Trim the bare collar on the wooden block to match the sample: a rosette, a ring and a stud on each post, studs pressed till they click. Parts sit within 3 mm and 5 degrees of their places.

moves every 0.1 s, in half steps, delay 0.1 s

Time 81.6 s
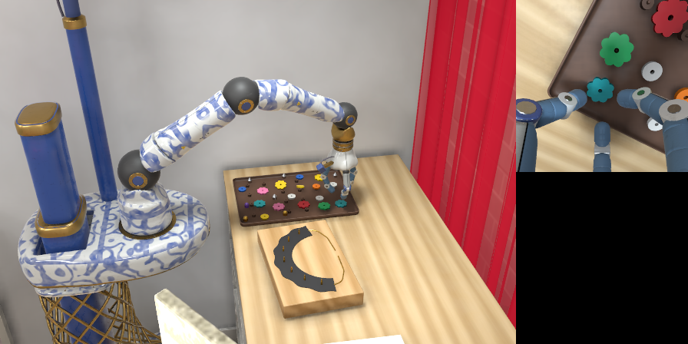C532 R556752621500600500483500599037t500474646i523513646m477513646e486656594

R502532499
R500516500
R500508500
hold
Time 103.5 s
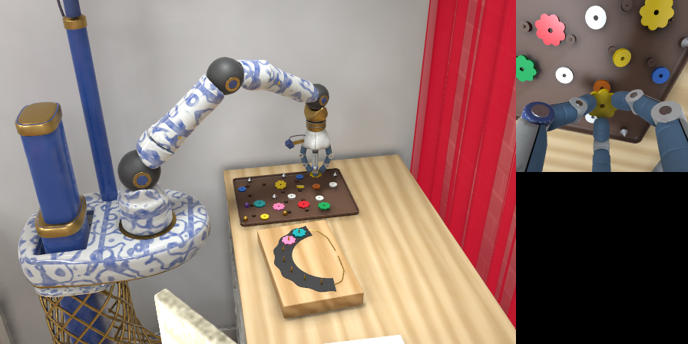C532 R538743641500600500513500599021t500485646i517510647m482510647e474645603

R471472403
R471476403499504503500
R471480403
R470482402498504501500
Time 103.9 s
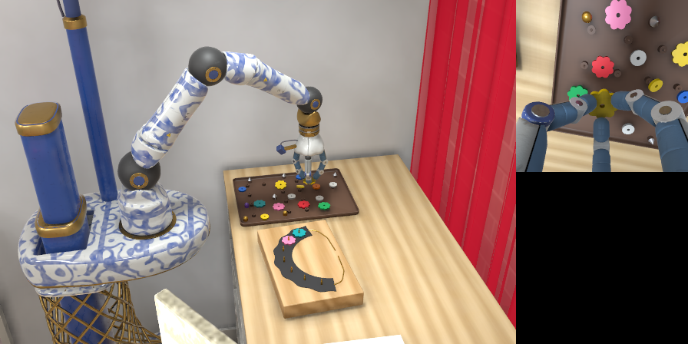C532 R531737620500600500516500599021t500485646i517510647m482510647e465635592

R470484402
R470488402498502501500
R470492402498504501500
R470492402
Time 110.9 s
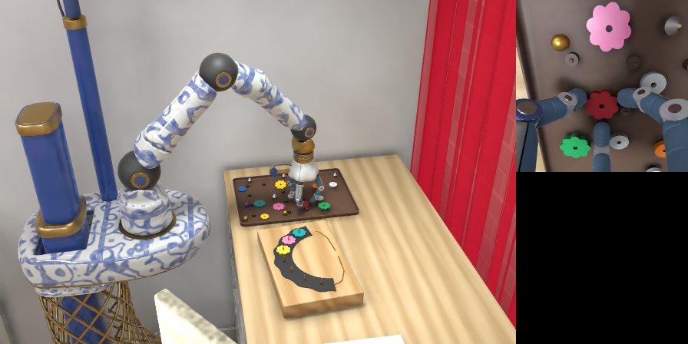C532 R528758621500600500534500594038t500473647i523513646m477513647e472641597

Rt500506499i496498500m504498500
hold
Rt500506500i496498500m504498500
Rt500505500i496498500m505497500
Rt500504500i496498500
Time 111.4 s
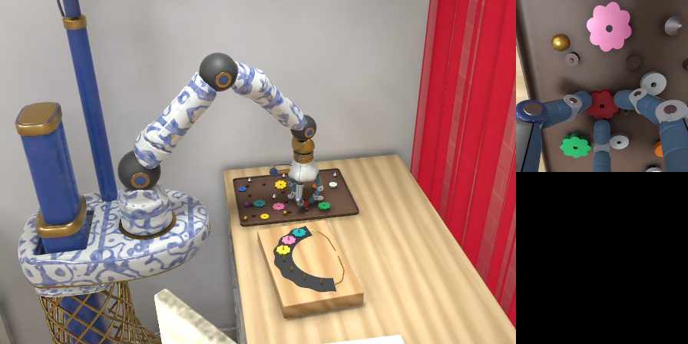C532 R528758621500600500534500594027t500480647i519511646m481511647e472641597

Rt500505500i496498500m505497500
Rt500505500i496498500m505497500
Rt500505500i500500499m501500500
Rt500502499i497498499m504498498
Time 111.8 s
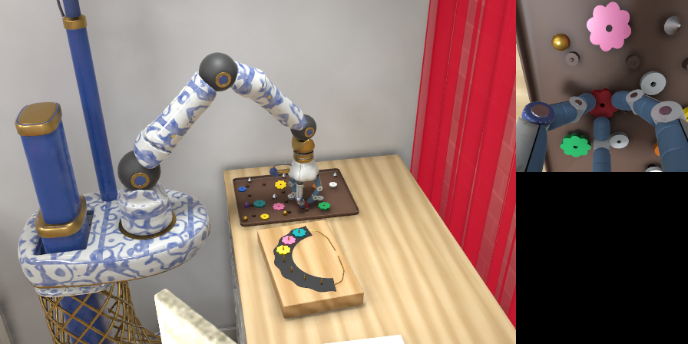C532 R528758621500600500534500594021t500484647i518510647m483510648e472641597

Rt500505497i493496496m508496496
Rt500507496i488493495m512493494
hold
R500496500
R500488500
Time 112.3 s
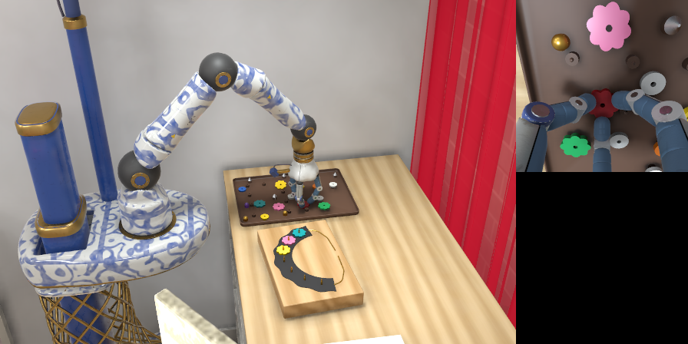C532 R528758621500600500534500594021t500484647i518510647m483510647e472641597

R500478496
R497468488
R493460475500496500500
R491454456500494500500
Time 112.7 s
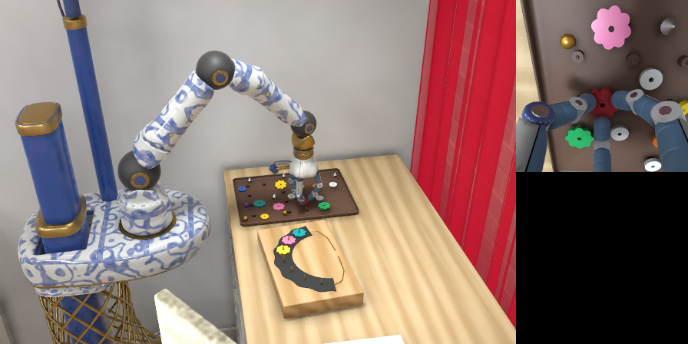C532 R527754620500600500534500594021t500484647i518510647m483510647e470639596

R488450435500492500500
R482448418500490500500
R479452408498490501500
R480458404498490501500
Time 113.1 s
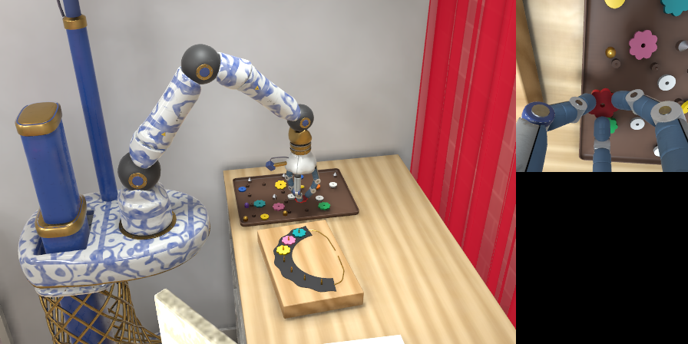C532 R524743607501600500528499596021t500484647i518510647m483510647e461631588

R480466399499490503500
R479472397499490503500
R476478396498490501500
R478484396498490501500
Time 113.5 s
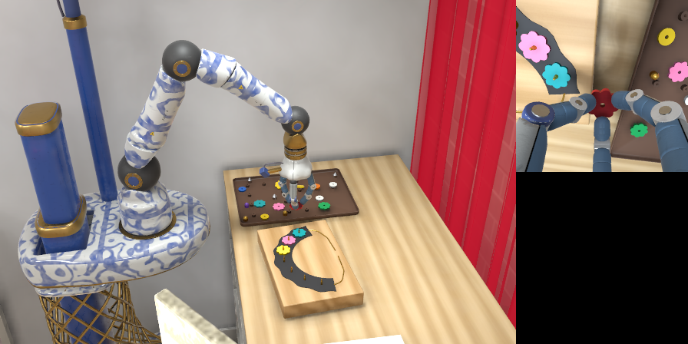C532 R519735585500600500521500598021t500484647i518510647m483510647e452626580

R477488394498490501500
R477492394498490501500
R478494400498492501500
R480496410498492501500
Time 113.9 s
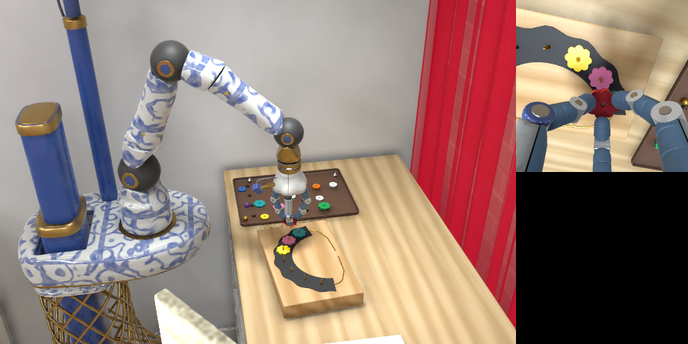C532 R513732559500600500512500599021t500484647i518510647m483510647e446625573

R484500423498494501500
R488500442500494500500
R491498462
R496500482
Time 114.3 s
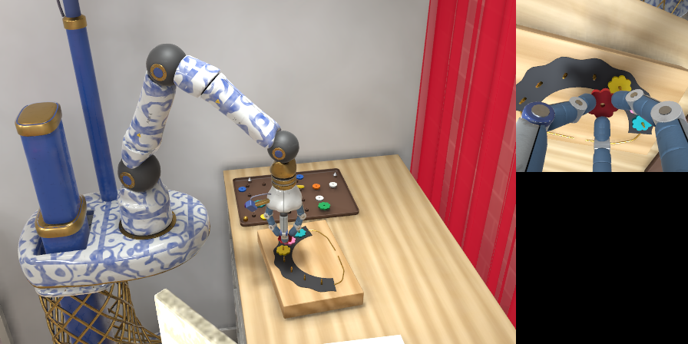C532 R509732545500600501507499600021t500484647i518510647m483510647e445625569

R498500496497500499500
hold
hold
R503524501
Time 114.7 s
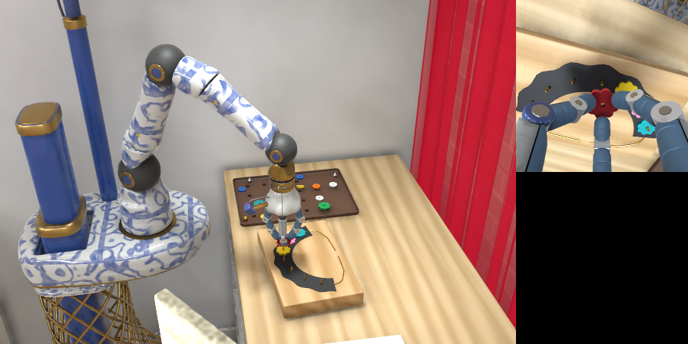C532 R509732543500600500507500600021t500484647i518510647m483510647e445625569

R503546501
R500548500
R498538501
R500528500
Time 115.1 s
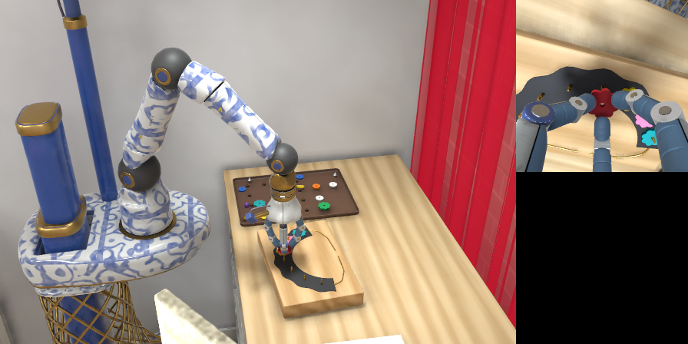C532 R509740543500600500507500600021t500484647i518510647m483510647e450627566

R500522500
R500520500
R500518500
R500514500
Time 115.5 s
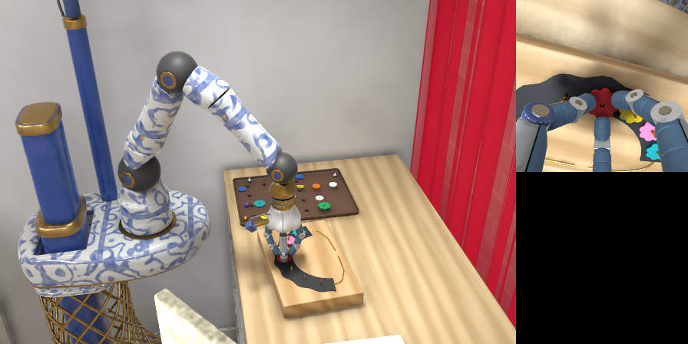C532 R509745543500600500507500600021t500484647i518509647m483510647e452629565

R500512500
R500508500
hold
hold
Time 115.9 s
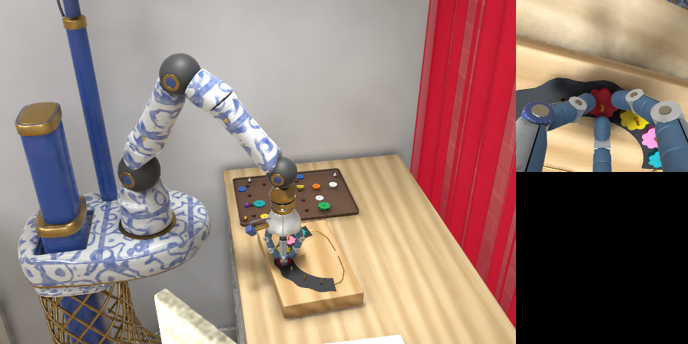C532 R509747543500600500507500600021t500484647i518509647m483510647e453629565

R500500500
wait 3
Rt500507497i489495495m511494495
Rt500502498i494498497m505497497
Rt500494500i501502499m498501499
R503500501t500491500i505503499m494503499
Rt500490501i505504500m494504500
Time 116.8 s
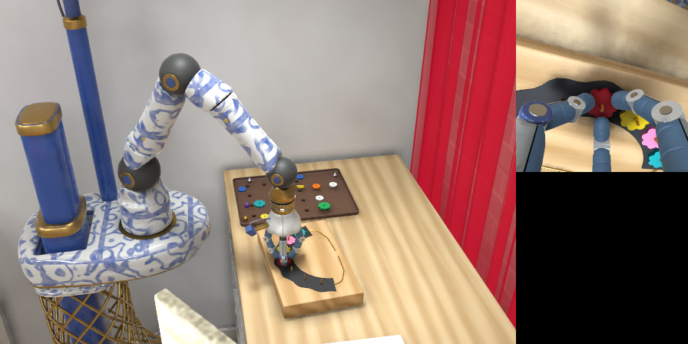C532 R509748543500600500507500600023t500481646i518510646m483510646e453629565

R500500500t500494500
Rt500498500i502501500
hold
R500494500
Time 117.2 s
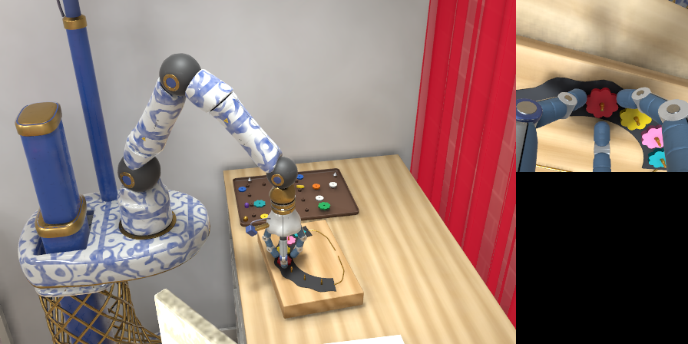C532 R509748543500600500507500600036t500473647i522513646m477513647e453629565

R500480500
R500470509502498499500
R498470529503494501500
R498476554504490498500
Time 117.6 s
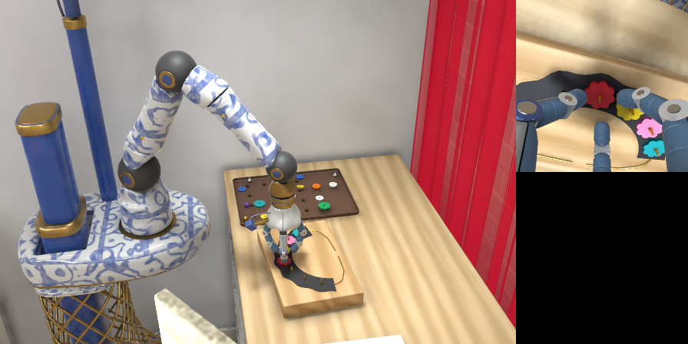C532 R509742546501600501505499600037t500474647i523513646m477513647e450627567

R500488581505484497500
R500496599507480497500
R499500606508480498500
R500504608508480498500
